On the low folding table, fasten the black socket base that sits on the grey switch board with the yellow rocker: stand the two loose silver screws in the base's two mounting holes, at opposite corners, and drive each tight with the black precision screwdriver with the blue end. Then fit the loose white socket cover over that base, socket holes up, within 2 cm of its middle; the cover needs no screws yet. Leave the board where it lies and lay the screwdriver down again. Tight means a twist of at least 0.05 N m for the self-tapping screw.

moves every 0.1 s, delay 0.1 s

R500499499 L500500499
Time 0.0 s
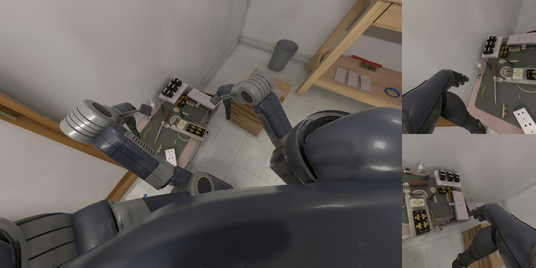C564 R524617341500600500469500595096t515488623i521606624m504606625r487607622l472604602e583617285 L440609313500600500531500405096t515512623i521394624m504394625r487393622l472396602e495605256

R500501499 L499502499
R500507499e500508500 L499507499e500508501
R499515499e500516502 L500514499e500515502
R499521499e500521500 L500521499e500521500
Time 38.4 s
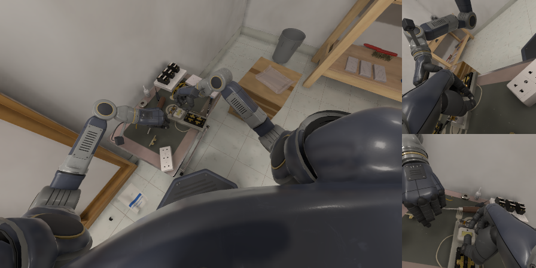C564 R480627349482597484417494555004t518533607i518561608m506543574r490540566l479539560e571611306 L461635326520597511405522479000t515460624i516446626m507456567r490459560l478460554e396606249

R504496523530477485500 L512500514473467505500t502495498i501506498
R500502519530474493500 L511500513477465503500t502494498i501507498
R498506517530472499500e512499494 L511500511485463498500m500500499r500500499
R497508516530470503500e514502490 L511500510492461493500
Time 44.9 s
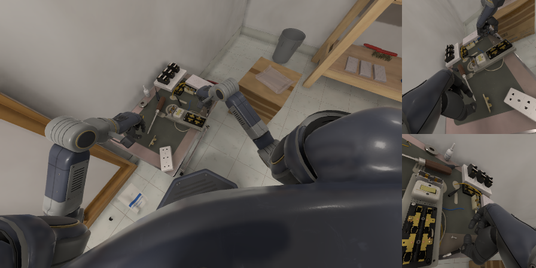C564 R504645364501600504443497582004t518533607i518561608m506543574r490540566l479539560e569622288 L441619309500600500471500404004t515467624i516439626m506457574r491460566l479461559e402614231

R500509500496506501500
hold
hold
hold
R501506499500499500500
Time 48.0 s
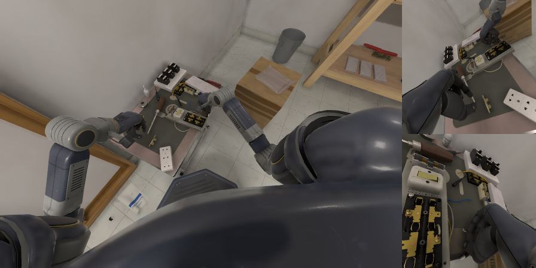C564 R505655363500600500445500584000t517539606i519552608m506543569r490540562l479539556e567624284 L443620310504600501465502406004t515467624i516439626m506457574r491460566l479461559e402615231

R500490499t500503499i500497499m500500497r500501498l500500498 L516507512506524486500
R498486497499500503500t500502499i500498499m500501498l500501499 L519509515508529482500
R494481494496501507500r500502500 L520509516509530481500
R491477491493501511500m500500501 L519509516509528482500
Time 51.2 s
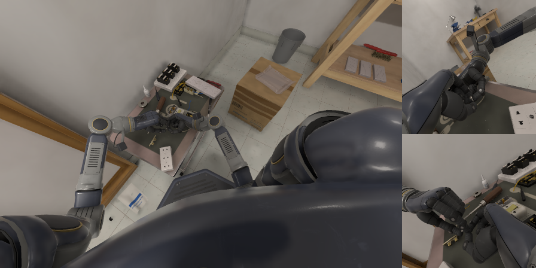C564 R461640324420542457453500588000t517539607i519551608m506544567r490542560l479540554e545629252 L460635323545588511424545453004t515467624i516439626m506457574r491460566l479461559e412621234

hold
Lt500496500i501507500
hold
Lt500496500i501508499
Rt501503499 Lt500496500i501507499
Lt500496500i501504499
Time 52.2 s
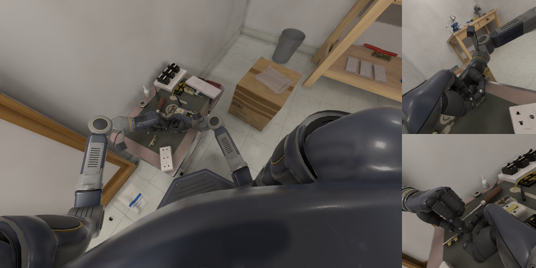C564 R461640324420542457453500588000t517539607i519551608m506544567r490542560l479540554e545629252 L460635323545588511424545453000t515461624i516445627m506457574r490460566l479461559e412621234

Rt501505497m500500498r499500498 L500500499501500499500t501494498m500500497r500500497l501500497
Rm500501498l500501498 L499501499502500498500m500500497r500500497l500500498
L498501499502500497500m500500497l500500498
Rm500500499r500501499 L498501498502500496500m500500497r500499498l500499498e501501496
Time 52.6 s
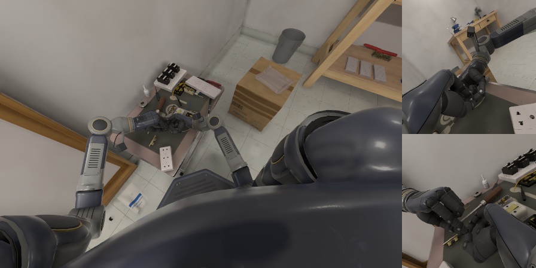C564 R461640324420542457453500588000t517539607i520551608m506544565r490542558l478541553e545629252 L460635323548587513425548454000t515461624i517446626m506457569r490460562l479461556e414622233

Rm500500499 L498501498502500496500
L498501499502500496500
L499501499502500497500m500499499r499499499l500499499
L499500499
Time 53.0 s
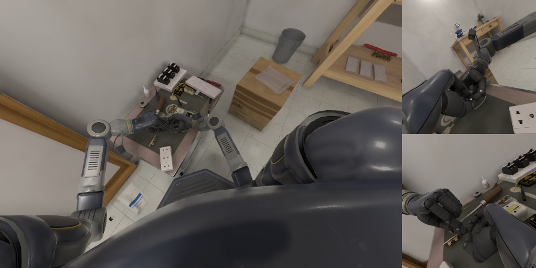C564 R461640324420542457453500588000t517539607i520551608m506545565r490542558l478541552e545629252 L460635323553583516428554456000t515461624i517446626m506457567r490459560l479460554e415623231

hold
hold
Rt501504498i500497498
Rt500501499i500499499
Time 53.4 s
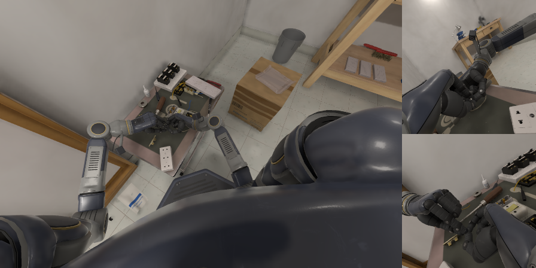C564 R461640324420542457453500588000t517539607i520551608m506545564r490542558l478541552e545629252 L460635322554583516429555456000t515461624i517446626m506456566r490459559l478459554e415623231

Rt500499500i500501500
Rt500497500i500502500
Rt500496500i500504500
Rt500495500i500505500
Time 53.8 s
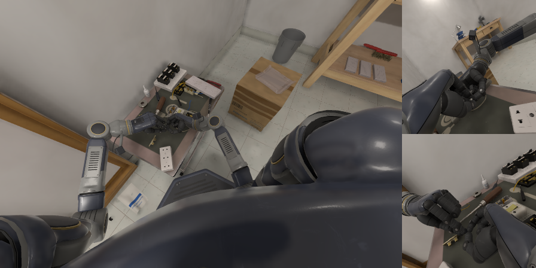C564 R461640324420542457453500588000t517537607i519553608m506545564r490542558l478541552e545629252 L459635322553583516429555456000t515462624i517448626m506456566r490459559l478459554e415623231

Rt500493500i499508500m500499504r500498503l500498502
Rt501496500m500499507r500498504l500498503 Lt502493498i501506498
Rt501500500m500499507r500499503l500499502
Rt500502499m500500505r500500502l501500502
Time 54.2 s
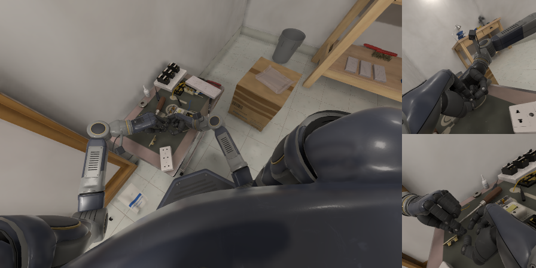C564 R461640324420542457453500588006t517531607i518561608m506543570r490541561l478539555e545629252 L459635322553583516429554456000t515463624i517448626m506456566r490459559l478459554e415623231

Rm500500503r500500502
Rr500500502l501500502
Rr500500502
Rr500500502l500500502
Rr500500502
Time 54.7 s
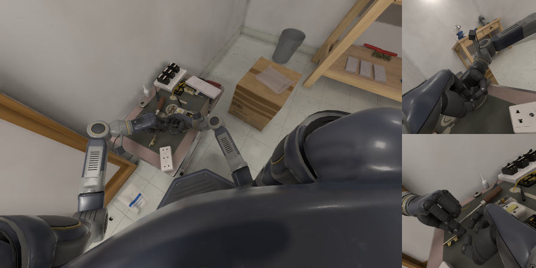C564 R461640324420542457453500588004t517533606i518561608m506543574r490541564l479539558e545629252 L459635322553583516429554456000t515463625i517449625m506456566r490459559l478459554e415623231

R501500500r500500502l500500502
R503499501
R507497503
R514491507 L500499499
R521484511502499498500 L500498498499499500500
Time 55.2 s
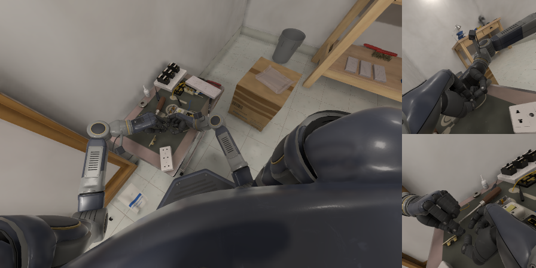C564 R463639325420542457453500588004t517533606i518561608m506543574r490541566l478539559e545629253 L459635322553583516429554456000t515463625i517449625m506456566r490459559l478459554e415623231

R529480518508495492500 L500495498498495500500
R534479524515490486500e536499548 L502493499496488501500
R536482527522485479500 L507493501491477501500
R535487528526483474500 L512493504488470501500
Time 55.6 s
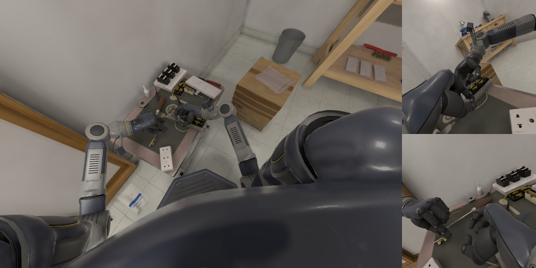C564 R477632334433561458444494582004t517533606i518561608m506543574r490541566l478539559e559628271 L460633322550584519435551444000t515463625i517449625m506456566r490459559l478459554e423626226

R528490523523485477500 L515494506490473501500
R522492518518488482500 L517497508494480501500
R519494515516489484500 L518499508495484501500e568503507
R520495516518488483500 L522500509493483501500e571496507
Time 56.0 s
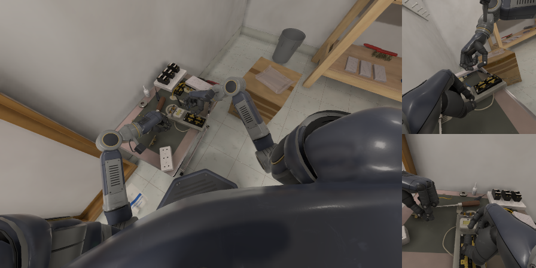C564 R491629345469591474423492563004t517533606i518561608m506543574r490541566l478539559e570621290 L467631326541588525464541416000t515463625i517449625m506456566r490459559l478459554e451630225

R525494520523485480500 L529502511491477501500
R527495523528482480500e519481521 L533503514490473501500
R522500523532478485500e518491503 L535503514490472501500
R516504521534476491500e512502486 L534501515490473502500
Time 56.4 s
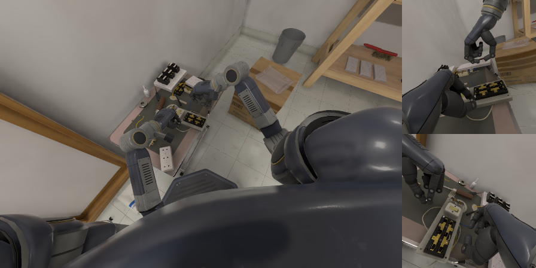C564 R502627355496600504409495542004t517533606i518561608m506543574r490541566l478539559e577614297 L479633331533591525493529405000t515463625i517449625m506456566r490459559l478459554e481622225

R512507519534475496500e509508475 L533501514490474502500
R510508518533474498500 L533501515490474502500e553456506
R510509519534474498500 L535501515490473502500e534466511
R510510520534475498500e512501480 L534501516491473502500e523474517
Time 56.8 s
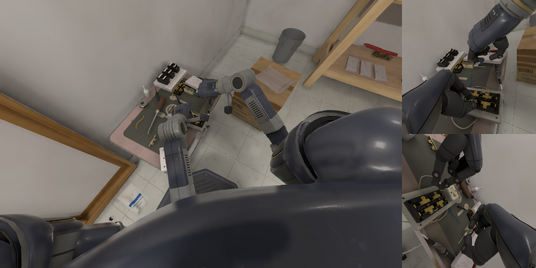C564 R506630366491586551401490500004t517533606i518561608m506543574r490541566l478539559e580618285 L493634338522595521532513406000t515463625i517449625m506456566r490459559l478459554e503604228

R509512518530478498500e509500486 L529503514492476501500e513484522
R508513515524482498500e501503490 L523505511494481501500e506490523
R504512508514489499500 L512510506496488501500
R502509502505496499500 L504513502
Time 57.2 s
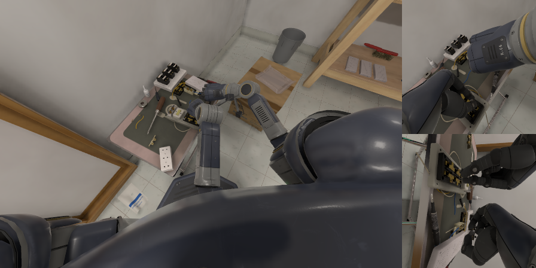C564 R509635374473560575405499468004t517533606i518561608m506543574r490541566l478539559e582618280 L504636343515598516560504420000t515463625i517449625m506456566r490459559l478459554e507599236

R500505499 L500512500
R499501499 L499509499
hold
L500501499
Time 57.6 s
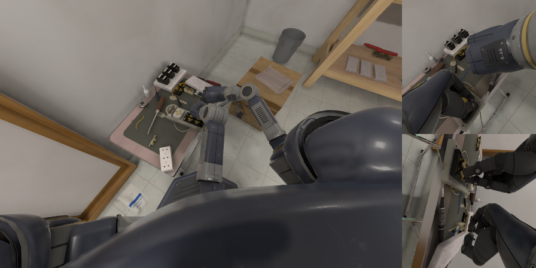C564 R510637374472559576406500466004t517533606i518561608m506543574r490541566l478539559e582619280 L505640343514598516562504421000t515463625i517449625m506456566r490459559l478459554e506600236

hold
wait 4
R499499499 L499499500
hold
L499499499
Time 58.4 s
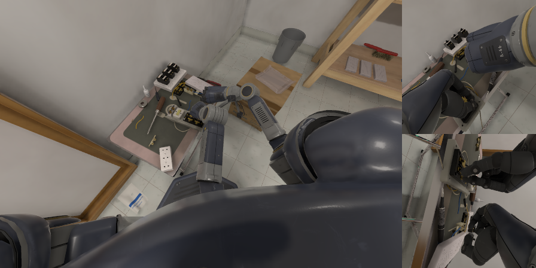C564 R510637374473559576406500466004t517533606i518561608m506543574r490541566l478539559e582619280 L505641344514598516562504421000t515463625i517449625m506456566r490459559l478459554e506600236

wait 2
L500500499
L500501499
L500502499
L500503499
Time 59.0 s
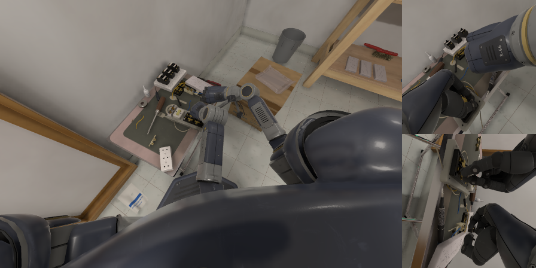C564 R509637374473559576406500466004t517533606i518561608m506543574r490541566l478539559e582619280 L505641343514598516562504421000t515463625i517449625m506456566r490459559l478459554e506600236

hold
hold
hold
L499499499502500498500
